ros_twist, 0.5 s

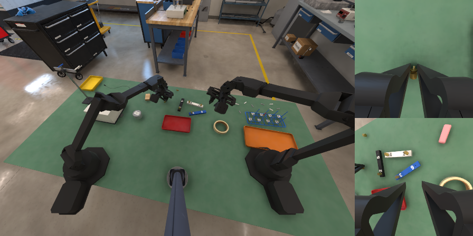R 369 -202 995, 25 22 -94, -29 -91 -29, 27. L 522 89 863, 8 -10 -99, -50 -86 4, 11. Head 0 55. Camera -88 0 1508, 57 0 -82, 0 -100 0

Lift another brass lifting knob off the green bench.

right_twist: {linear: {x: -0.001, y: 0.046, z: 0.024}, angular: {x: 0.16, y: 0.04, z: 0.00}}
right_gripper: {position: 0.027}
left_twist: {linear: {x: -0.007, y: -0.001, z: 0.048}, angular: {x: -0.02, y: 0.02, z: 0.08}}
left_gripper: {position: 0.006}
head: {pan: 0.00, tilt: 0.00}
